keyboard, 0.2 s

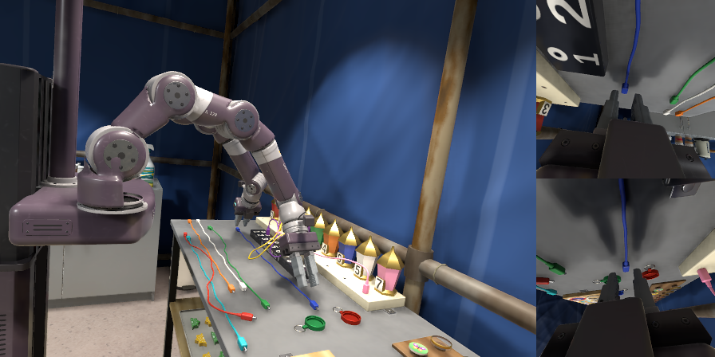R 141 344 771, 28 80 -53, 88 0 47, 25. L -68 345 1258, -21 80 56, -94 0 -34, 23. Base. Camera 1223, 1 12 99, 99 -12 0

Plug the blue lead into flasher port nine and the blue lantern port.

R> d4 f7 s8 k2 l1 L> a3 f7 w7 i2 q1 j1
